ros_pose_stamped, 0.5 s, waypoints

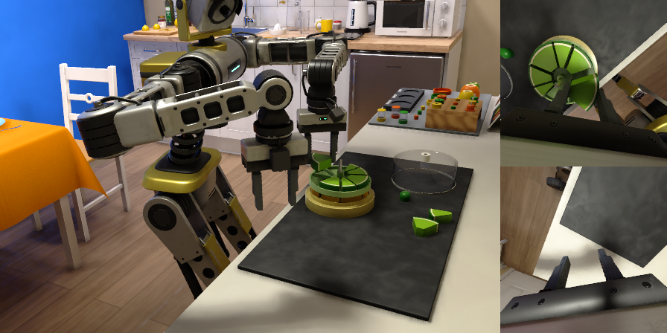R 304 -430 997, 0 0 -100, 89 46 0, 53. L 350 -111 957, 0 0 -100, -95 -30 0, 48. Base. Camera 480 -1226 1411, -25 89 -39, 97 25 -5
right_pose: {position: {x: 0.3045, y: -0.4303, z: 0.9970}, orientation: {x: -0.518, y: -0.856, z: 0.000, w: 0.000}}
right_gripper: {position: 0.0526}
left_pose: {position: {x: 0.3498, y: -0.1108, z: 0.9566}, orientation: {x: 0.805, y: -0.593, z: -0.002, w: 0.001}}
left_gripper: {position: 0.0477}
base: {forward: 0.0000, left: 0.0000, turn_left: 0.000}

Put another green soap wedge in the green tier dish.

right_pose: {position: {x: 0.3044, y: -0.4304, z: 0.9971}, orientation: {x: -0.518, y: -0.855, z: 0.000, w: 0.001}}
left_pose: {position: {x: 0.3512, y: -0.1100, z: 0.9363}, orientation: {x: 0.805, y: -0.594, z: 0.000, w: 0.002}}
left_gripper: {position: 0.0377}
